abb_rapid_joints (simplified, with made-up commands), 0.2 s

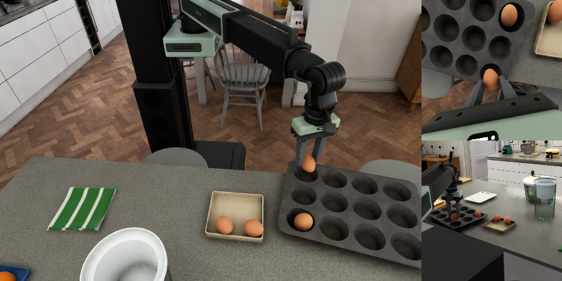R joints 57 303 0 -90 11, 500 -688 1004, 1 1 -100, -92 -38 -1, 41. Torso joints 760. Camera 347 -1276 1571, -16 74 -65, 99 16 -7
MoveAbsJ [57.0,303.0,0.5,-90.2,10.7], v10, fine, tool0;
g_MoveTo 41.4;
Set_torso [760.2];

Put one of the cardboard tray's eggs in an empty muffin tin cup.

g_MoveTo 38.4;
Set_torso [732.8];
